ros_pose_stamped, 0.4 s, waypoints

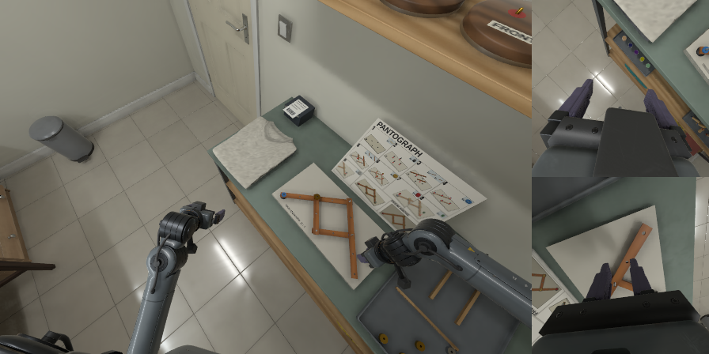R 354 -320 102, 0 0 -100, -68 73 0, 34. L 369 260 157, 47 2 -88, 1 -100 -2, 94. Base. Camera 220 14 860, 42 10 -90, 23 -97 0
right_pose: {position: {x: 0.3539, y: -0.3196, z: 0.1021}, orientation: {x: -0.365, y: 0.931, z: 0.000, w: 0.001}}
right_gripper: {position: 0.0344}
left_pose: {position: {x: 0.3685, y: 0.2602, z: 0.1574}, orientation: {x: -0.970, y: -0.001, z: -0.242, w: 0.009}}
left_gripper: {position: 0.0940}
base: {forward: 0.0000, left: 0.0000, turn_left: 0.000}

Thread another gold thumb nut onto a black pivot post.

right_pose: {position: {x: 0.2484, y: -0.4164, z: 0.1024}, orientation: {x: -0.547, y: 0.837, z: -0.001, w: 0.002}}
left_pose: {position: {x: 0.3687, y: 0.2606, z: 0.1575}, orientation: {x: -0.970, y: -0.001, z: -0.242, w: 0.010}}
base: {forward: 0.0000, left: -0.0001, turn_left: 0.000}
